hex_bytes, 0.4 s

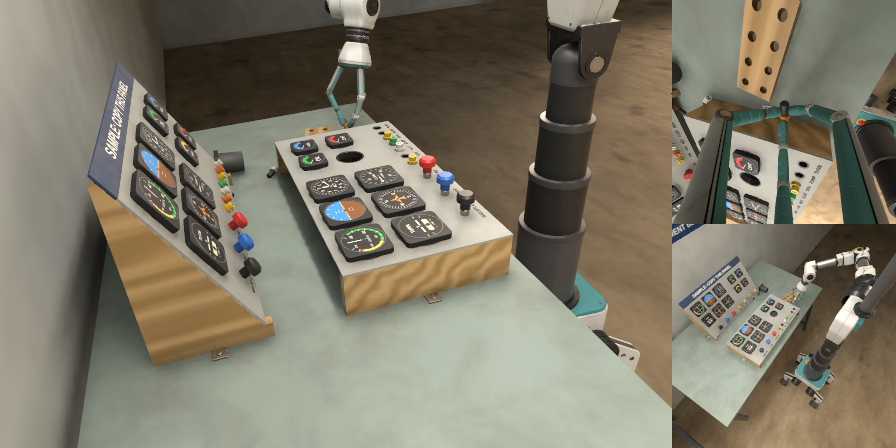R -10 515 1329, -18 95 -24, 98 16 -11, 13, tips 0 -11 198, 11 7 199, -14 6 199. Base. Camera 1392, -4 53 85, 100 8 0

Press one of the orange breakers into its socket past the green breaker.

82C82C7016AA908292FFF800800800800800800800800800800800800
